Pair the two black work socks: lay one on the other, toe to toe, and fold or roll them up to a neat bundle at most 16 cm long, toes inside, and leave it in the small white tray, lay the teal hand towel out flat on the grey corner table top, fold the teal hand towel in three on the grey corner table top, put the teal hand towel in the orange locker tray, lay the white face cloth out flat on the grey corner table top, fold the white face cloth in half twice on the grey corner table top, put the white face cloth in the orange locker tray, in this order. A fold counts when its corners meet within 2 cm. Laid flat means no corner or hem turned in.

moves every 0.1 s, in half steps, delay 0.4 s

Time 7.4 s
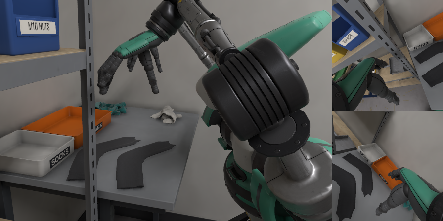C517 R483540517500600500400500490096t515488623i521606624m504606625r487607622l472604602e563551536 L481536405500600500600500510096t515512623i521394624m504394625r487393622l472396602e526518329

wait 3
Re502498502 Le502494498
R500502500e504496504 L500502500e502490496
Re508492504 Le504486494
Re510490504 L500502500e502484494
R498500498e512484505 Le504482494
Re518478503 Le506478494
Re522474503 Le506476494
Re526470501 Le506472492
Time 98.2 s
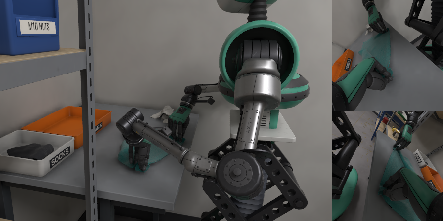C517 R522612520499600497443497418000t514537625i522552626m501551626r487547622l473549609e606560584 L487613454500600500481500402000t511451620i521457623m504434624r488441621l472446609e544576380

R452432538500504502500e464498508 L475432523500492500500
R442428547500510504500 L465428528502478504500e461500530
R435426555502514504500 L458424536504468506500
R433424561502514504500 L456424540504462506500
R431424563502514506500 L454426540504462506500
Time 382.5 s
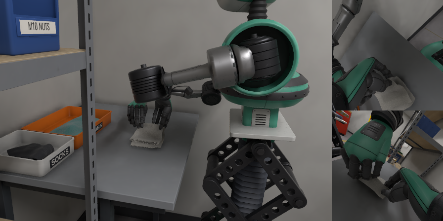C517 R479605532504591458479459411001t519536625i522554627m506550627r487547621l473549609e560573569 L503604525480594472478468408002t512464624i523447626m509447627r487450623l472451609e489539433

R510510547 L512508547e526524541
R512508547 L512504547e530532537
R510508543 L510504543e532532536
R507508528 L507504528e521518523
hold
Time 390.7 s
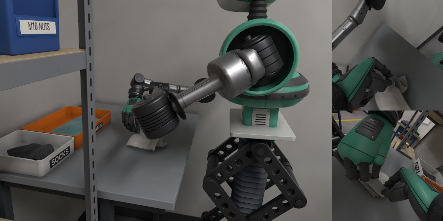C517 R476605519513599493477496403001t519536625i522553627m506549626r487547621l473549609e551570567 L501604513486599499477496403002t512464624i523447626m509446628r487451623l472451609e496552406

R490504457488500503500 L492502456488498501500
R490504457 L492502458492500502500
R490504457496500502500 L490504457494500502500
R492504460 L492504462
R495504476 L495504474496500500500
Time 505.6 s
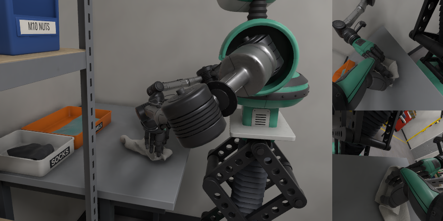C517 R499613508483598492544500410040t515519624i521574625m504574625r487575622l472577609e556556584 L500608472502600507481507402000t518463625i522448626m506451625r488453622l473451609e514539367

R500506500t500503500i500498500m500497500r500497500l500497500
Rt500505500i500496500m500495500r500495500l500495500
Rt500505500i500496500m500495500r500495500l500495500
Rt500505500i500496500m500495500r500495500l500495500
Rt500505500i500496500m500495500r500495500l500495500
Rt500505500i500496500m500495500r500495500l500495500
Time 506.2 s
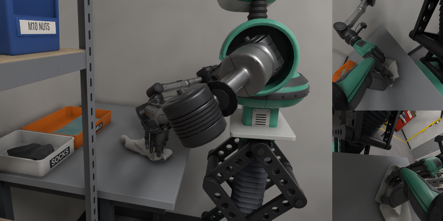C517 R499614507482598491544500410036t515521624i521573625m504572625r487572622l472574609e556557584 L500608472502600507481507402000t518463625i522448626m506451625r488453622l473451609e514539367

Rt500505500i500496500m500495500r500495500l501495500
Rt501505500i500496500m500495500r500495500l501495500
Rt501505500i500496500m500494500r500495500l500495500
Rt501505500i500496500m500494500r500495500l500495500
Rt500506500i500495500m500494500r500494500l500495500
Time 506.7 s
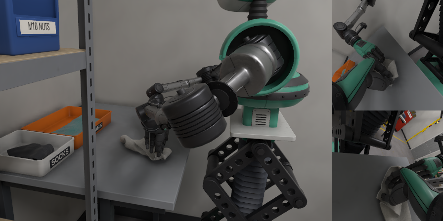C517 R499614507482598491544500410025t514527625i521568625m504566625r487566622l472566609e556557584 L500608472502600507481507402000t518463625i522448626m506451625r488453622l473451609e514539367

Rt500506499i500495500m500493499r500494500l500495500
Rt501507500i500494500m500493499r500494500l500495500
Rt501506500i501493500m500493499r500494500l500495500
Rt501505500i501493500m500494500r500493499l500495500
Rt501507499i500492499m500493499r501492499l500495500
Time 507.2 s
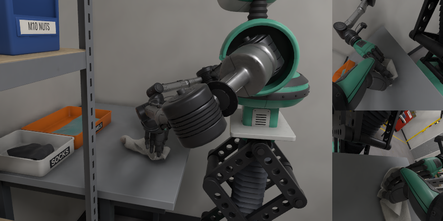C517 R499614507482598491544500410014t514533625i521564626m504559626r487558622l472558609e556557584 L500608472502600507481507402000t518463625i522448626m506451625r488453622l473451609e514539367

Rt501505499i500496499r501495499
Rt503520493i499489496m501493496r501496499
Rt505534485i499481492m501490494
Rt507542477i498477489m502487492
Rt506539479i498481491
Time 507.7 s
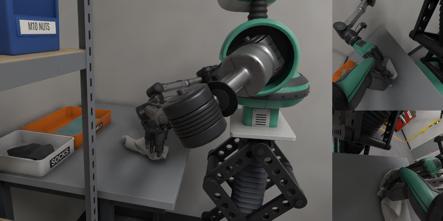C517 R499614507482598491544500410005t514536626i521558627m503553627r487551623l472550609e556557584 L500608472502600507481507402000t518463625i522448626m506451625r488453622l473451609e514539367

Rr501492496
R502508502
hold
R502504504
R508496506
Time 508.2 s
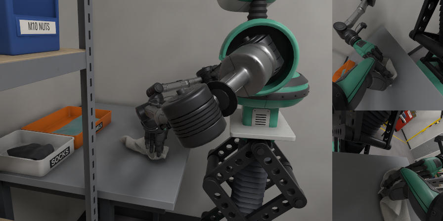C517 R499614507482598491544500410000t516540624i523553625m509554627r487550623l472549609e556557584 L500608472502600507481507402000t518463625i522448626m506451625r488453622l473451609e514539367

R514484509500502498500e507486514
R517474513502508494500
R517466517504514490500
R519464519505518488500
R515470517504516490500
R510484510502510494500
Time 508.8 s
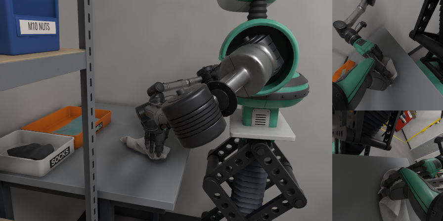C517 R500612508483598492543500410000t517541625i523554625m509554627r488544620l472549609e558555586 L500608472502600507481507402000t518463625i522448626m506451625r488453622l473451609e514539367

R504494502
hold
hold
hold
R496476508500510496500 L494472508500490500500
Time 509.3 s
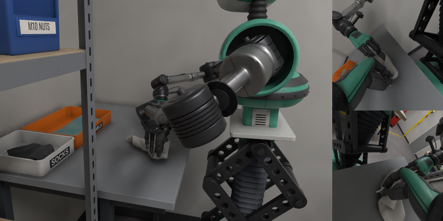C517 R504605512489599497533500405000t516541625i523554625m509554627r488543619l472549609e560552589 L500608472502600507481507402000t518463625i522448626m506451625r488453622l473451609e514539367

R487450517502522492500 L485446515500478500500e494480498
R479434525502528492500 L477430521500472502500
R475434527502526496500 L471430525500472502500
R460432532500524500500 L455426530500470506500
R448428536500524504500 L440422537500466508500
R440426539502522506500 L432420541500464510500
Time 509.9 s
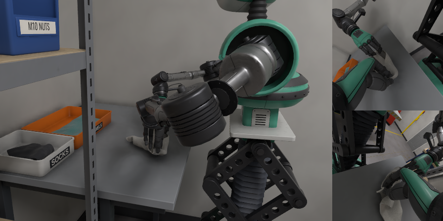C517 R503601513492600498526500403000t516541625i523554625m509555627r488543619l472549609e560550590 L499602473501600507488507401000t518463625i522448626m506451625r488453622l473451609e514537367

R438426541502522508500 L430422541500466510500
R438428541502522508500 L430424541500466510500
R436430541502522508500e480472503 L428426543500466510500e454484552
R434432541500522508500 L426428543504464510500
R430436545500522510500 L424434543508464508500
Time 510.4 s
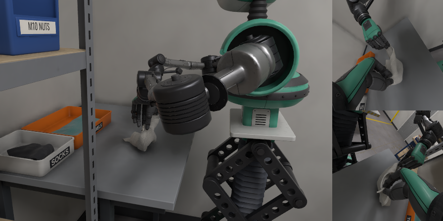C517 R491581523490600501503501400000t516541625i523554625m509555627r488543619l472549609e559542593 L484582482494600506518507402000t517463625i522448626m506450625r488453622l473451609e506534374

R428442547499522512500 L422440542512464505500
R426444545499520512500 L422444542514464505500
R426444545499520512500 L420446542514464505500
R428450543499520512500 L424450543514466507500
R440482533500516510500 L437482531510476504500
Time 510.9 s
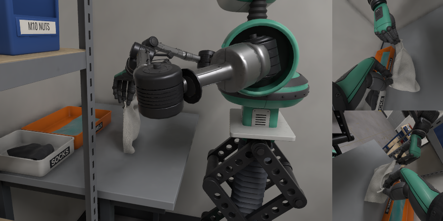C517 R474564534483599503483501401000t516541625i523554625m509555627r488543619l472549609e553536593 L465564493485599505546511412000t517463625i522448626m506449625r488453622l473451609e495531387

R459516520 L455516518504486504500e493504524
R480524509 L478524507
L492510502
L502502500502500500500
R502498498
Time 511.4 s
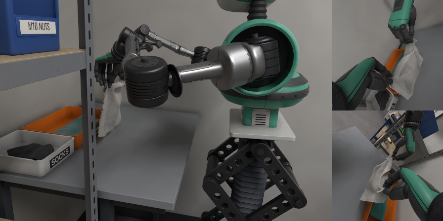C517 R457554544476597505469498405000t515541625i523553625m509555627r488543619l472549609e547534590 L448554503481598510566521428000t516462625i522448626m506449626r488453622l473451609e490530398

hold
hold
hold
hold
hold
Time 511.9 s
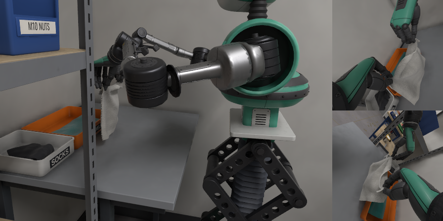C517 R455557545475597506468497405000t515541625i523553625m509555627r488543619l472549609e546535589 L445557504480597511568522430000t516462625i522448626m506449626r488453622l473451609e490530399

hold
hold
hold
hold
hold
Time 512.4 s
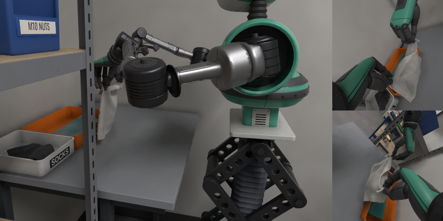C517 R454557545475597506468497405000t515541625i523553625m509555627r488543619l472549609e546535589 L445557504480597511568522430000t516462625i522448626m506449626r488453622l473451609e490530399

hold
hold
hold
hold
hold
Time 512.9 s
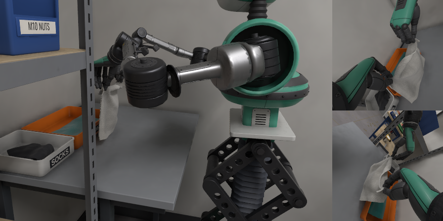C517 R454557545475597506468497405000t515541625i523553625m509555627r488543619l472549609e546535589 L445557504480597511568522430000t516462625i522448626m506449626r488453622l473451609e490530399

hold
hold
hold
hold
hold
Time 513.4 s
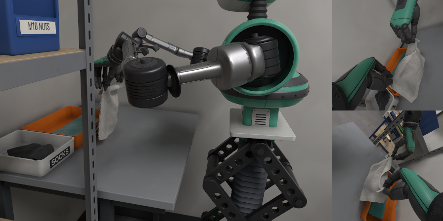C517 R454557545475597506468497405000t515541625i523553625m509555627r488543619l472549609e546535589 L445557504480597511568522430000t516462625i522448626m506449626r488453622l473451609e490530399

hold
hold
hold
hold
hold
